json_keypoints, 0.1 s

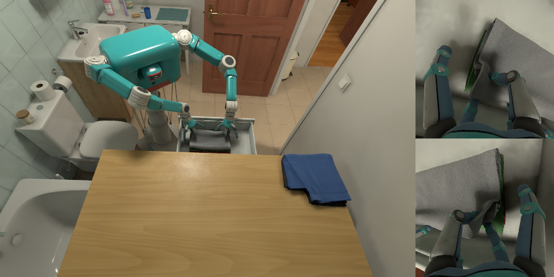R 441 82 770, 36 13 -92, -93 -1 -36, 3, tips 0 -15 122, 75 0 122, 0 2 123, -85 0 117. L 570 263 772, 21 -21 -95, 55 -78 30, 3, tips 0 17 122, 75 0 122, 0 0 122, -76 0 122. Base. Camera 1121 -348 1881, -44 36 -82, 58 81 4
{"right": {"points": [398.1, 66.0, 880.5, 451.6, 82.2, 773.8, 430.4, 82.0, 765.5], "thumb": [0.0, -14.6, 121.9], "index": [74.9, 0.0, 121.9], "middle": [0.0, 1.6, 123.2], "ring": [-85.5, 0.0, 117.2]}, "left": {"points": [544.0, 288.5, 886.2, 576.0, 254.2, 775.1, 563.4, 272.2, 768.3], "thumb": [0.0, 16.6, 121.6], "index": [75.4, 0.0, 121.6], "middle": [0.0, 0.1, 122.1], "ring": [-75.8, 0.0, 121.5]}, "base": [0.0, 0.0, 0.000]}

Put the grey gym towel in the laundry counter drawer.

{"right": {"points": [396.1, 68.6, 876.2, 448.1, 84.3, 768.8, 429.5, 83.9, 761.5], "thumb": [0.0, 7.2, 108.0], "index": [75.0, 0.0, 121.9], "middle": [0.0, -30.2, 92.7], "ring": [-85.3, 0.0, 117.6]}, "left": {"points": [543.0, 290.8, 880.8, 572.8, 257.3, 769.0, 562.0, 273.1, 763.2], "thumb": [0.0, -4.9, 108.3], "index": [75.5, 0.0, 121.4], "middle": [0.0, 29.4, 94.1], "ring": [-75.1, 0.0, 122.0]}, "base": [-0.1, 0.0, 0.000]}
